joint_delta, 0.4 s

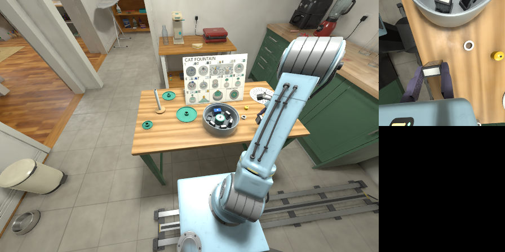R joints 29 33 -21 103 7 81 4, 428 -267 975, 2 42 -91, 100 -4 0, 35. Torso joints 511. Base. Camera 14 175 1490, 60 -7 -80, -12 -99 0

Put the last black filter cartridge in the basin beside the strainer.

R359440486572611412709491 B500500500
